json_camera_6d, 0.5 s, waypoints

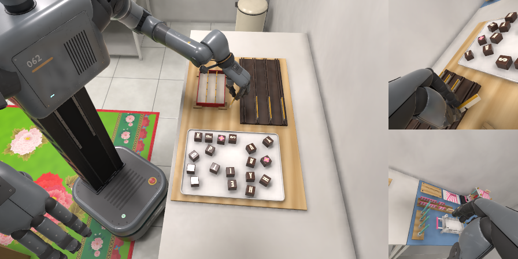R -224 138 440, 3 56 83, 82 45 -34, 96, tips 17 -13 122, 29 106 123, 6 107 125, -18 107 121. L 160 -131 1049, 4 54 84, -88 -39 29, 0, tips 17 -39 123, 24 -53 125, 6 -54 124, -13 -40 60. Camera 890, -3 -56 -83
{"right": {"position": [-0.224, 0.138, 0.440], "rotation": [0.565, -0.693, 0.448, 0.824, 0.452, -0.341], "gripper": 0.096, "thumb": [0.017, -0.013, 0.122], "index": [0.029, 0.106, 0.123], "middle": [0.006, 0.107, 0.125], "ring": [-0.018, 0.107, 0.121]}, "left": {"position": [0.160, -0.131, 1.049], "rotation": [-0.482, 0.748, -0.457, -0.875, -0.386, 0.291], "gripper": 0.000, "thumb": [0.017, -0.039, 0.123], "index": [0.024, -0.053, 0.125], "middle": [0.006, -0.054, 0.124], "ring": [-0.013, -0.040, 0.060]}}

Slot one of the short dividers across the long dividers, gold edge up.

{"right": {"position": [-0.225, 0.139, 0.439], "rotation": [0.569, -0.692, 0.445, 0.822, 0.455, -0.343], "gripper": 0.096, "thumb": [0.017, -0.013, 0.122], "index": [0.029, 0.106, 0.124], "middle": [0.006, 0.107, 0.125], "ring": [-0.018, 0.107, 0.121]}, "left": {"position": [0.082, -0.156, 1.073], "rotation": [-0.993, 0.116, -0.033, -0.115, -0.824, 0.555], "gripper": 0.000, "thumb": [0.019, -0.051, 0.119], "index": [0.023, -0.044, 0.122], "middle": [0.006, -0.048, 0.122], "ring": [-0.013, -0.041, 0.057]}}
